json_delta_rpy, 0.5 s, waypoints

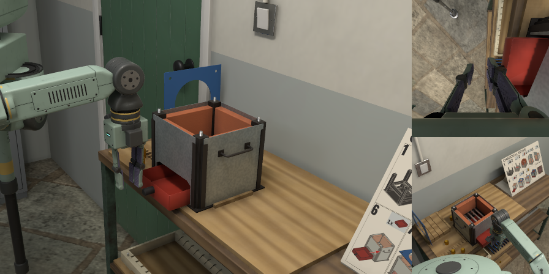R 531 -192 79, 1 0 -100, 80 60 1, 28. Base. Camera 691 -1162 600, 1 92 -39, 100 0 4

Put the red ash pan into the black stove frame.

{"arm": {"position": {"x": 23.0, "y": 16.1, "z": -32.9}, "rotation": {"roll": 0.6, "pitch": -1.0, "yaw": 0.0}}, "base": {"forward": -0.1, "left": 0.6, "turn_left": 0.0}}
